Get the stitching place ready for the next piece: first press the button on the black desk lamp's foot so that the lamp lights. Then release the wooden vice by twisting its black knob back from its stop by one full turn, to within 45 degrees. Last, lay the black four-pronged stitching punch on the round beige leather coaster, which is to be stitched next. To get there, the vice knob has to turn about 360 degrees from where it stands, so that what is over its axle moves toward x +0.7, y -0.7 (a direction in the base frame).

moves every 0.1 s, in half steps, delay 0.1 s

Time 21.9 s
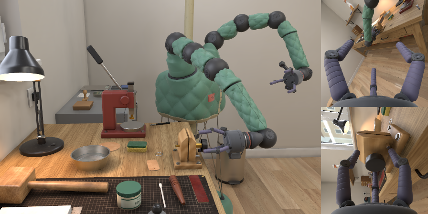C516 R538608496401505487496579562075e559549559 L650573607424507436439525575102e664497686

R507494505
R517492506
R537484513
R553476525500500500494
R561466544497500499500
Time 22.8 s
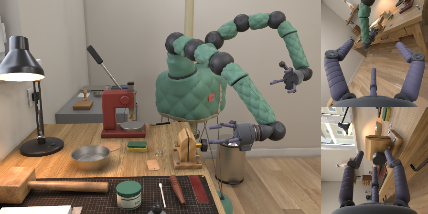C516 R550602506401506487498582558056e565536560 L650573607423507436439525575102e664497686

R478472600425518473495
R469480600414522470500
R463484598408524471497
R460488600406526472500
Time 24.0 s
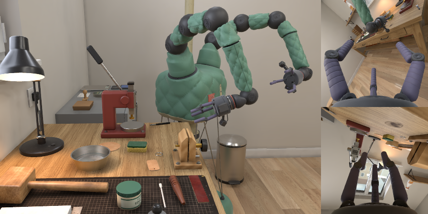C516 R535596550407536492531563428039e554494564 L650573607423507436439525575102e664497686

R463498598410538475497
R462498597410540475500
R464498596413540475500
R464498596413542475500
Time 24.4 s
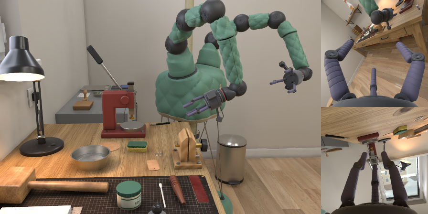C516 R530596565411544490519518404036e552487568 L650573607423507436439525575102e664497686

R466498595413542475500
R467500592413544475500
R468502589414544477500
R467504585414546477500
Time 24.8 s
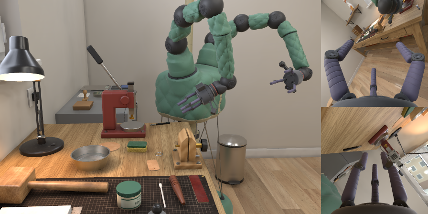C516 R525597580414550487497471404036e552484572 L650573607423507436439525575102e664497686

R468506582414546477500
R468510578415546474500
R469514572415544474500
R468520562415542472500
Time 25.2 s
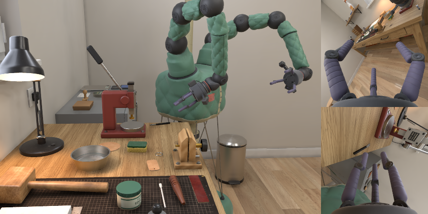C516 R520598592418554483471434431036e554484577 L650573607423507436439525575102e664497686

R469526552420540472500
R474528535432532472500
R480526522448524477500
R488516511468514484500
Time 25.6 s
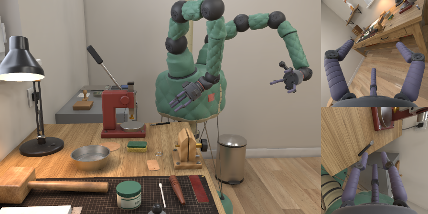C516 R516602600422557476450419470036e555488580 L650573607423507436439525575102e664497686

R491508505
hold
hold
R498498501
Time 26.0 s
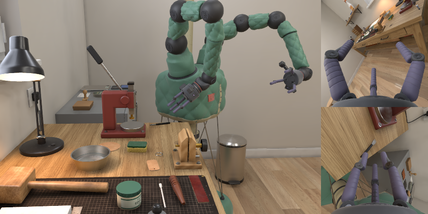C516 R515604601424559473445419481036e554489581 L650573607424507436439525575102e664497686

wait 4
R499500498
hold
hold
hold
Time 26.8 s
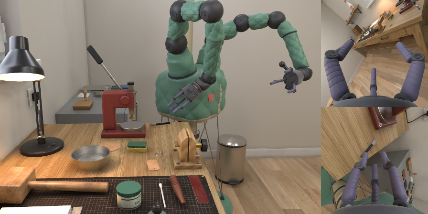C516 R515604600424559473445419480036e554489581 L650573607424507436439525575102e664497686

hold
R487504498500502500492
R476512495500502500488
R458526487
R444536481500500500487
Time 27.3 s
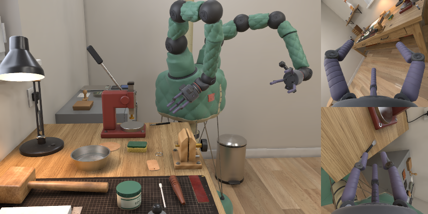C516 R513605600423559474445419481036e551492578 L650573607424507436439525575102e664497686

R437546478
R439550481
R449548487
R463544491
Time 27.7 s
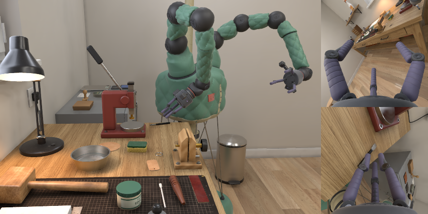C516 R504613596423559474445419481023e539502570 L650573607424507436439525575102e664497686

R475534493
R487524498500500500477
R495518498
R498514501
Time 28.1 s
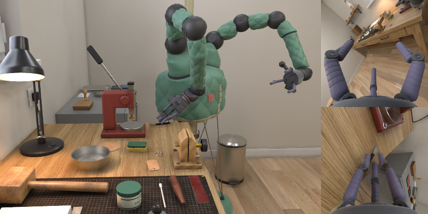C516 R500618595423559474445419481023e535508568 L650573607424507436439525575102e664497686

hold
hold
hold
R497500502
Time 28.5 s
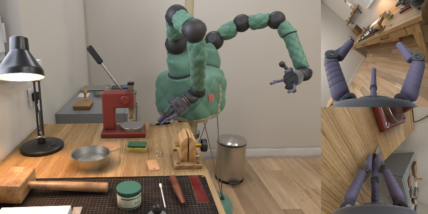C516 R500620595423558474445419481010e535509568 L650573607424507436439525575102e664497686

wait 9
R498498501
R498490497499498498500
R497478490
R497456470499496498500
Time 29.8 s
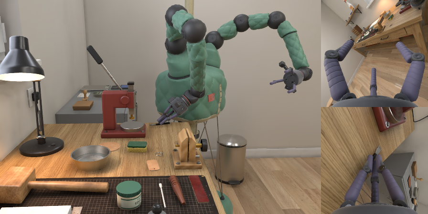C516 R500619595423559474445419481009e534508568 L650573607424507436439525575102e664497686

R495442446500494500500
R490436416500494500500
R482440395498492501500
R473450378498492501500
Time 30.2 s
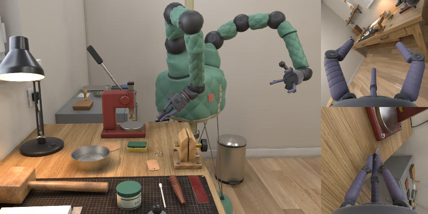C516 R499612586425559472445419479009e528495569 L650573607424507436439525575102e664497686

R463460372498492501500
R451468372498494501500
R442474372498494501500
R432480378498494501500
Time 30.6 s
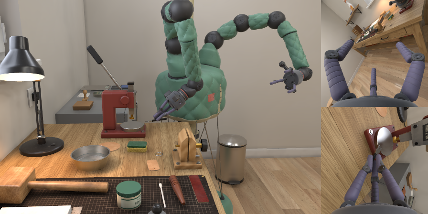C516 R494606566425559469446419477009e516486570 L650573607424507436439525575102e664497686

R423484383498494501500
R412488389498494501500
R405490395498494501500
R396494405498494501500
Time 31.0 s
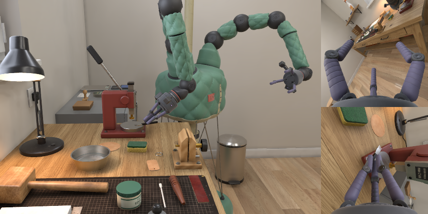C516 R482604548426558466447419476009e505483570 L650573607424507436439525575102e664497686

R391498412500494500500
R385502422500494500500
R382508433500494500500
R387516446500494500500
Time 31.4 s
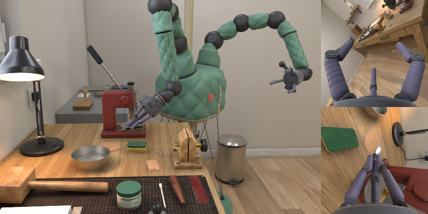C516 R465604534427558464448419475009e495484571 L650573607424507436439525575102e664497686

R401524462501496497500
R426526475501496497500
R454524487
R476516495
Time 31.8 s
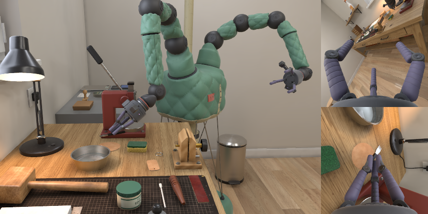C516 R450608527428559463448419473009e488488571 L650573607424507436439525575102e664497686

hold
hold
hold
hold
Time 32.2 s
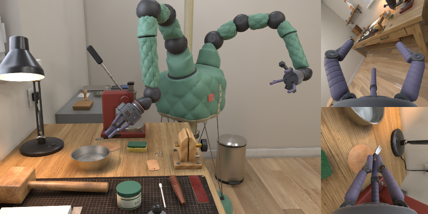C516 R448610526429559462448419473009e487489571 L650573607424507436439525575102e664497686

hold
hold
R502494503
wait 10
R499504503
R498514505
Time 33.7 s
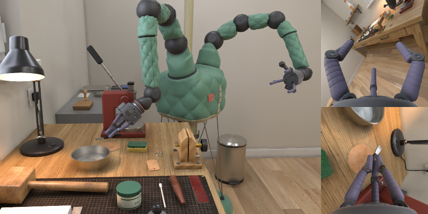C516 R448610526429559462448419473009e487489571 L650573607424507436439525575102e664497686

R497528506
R497538506e493540479
R498540505
R498536505
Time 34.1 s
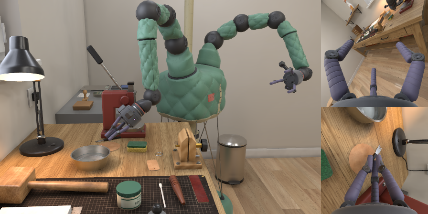C516 R448614527429559463448419473009e486494568 L650573607424507436439525575102e664497686

R500526504
R500516504500500500510
hold
R499498503
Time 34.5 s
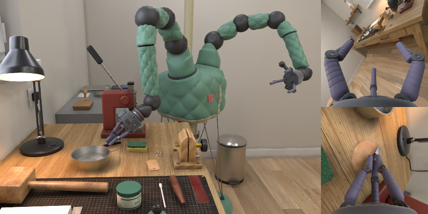C516 R448619527429559463448419473009e486497567 L650573607424507436439525575102e664497686

hold
hold
hold
hold
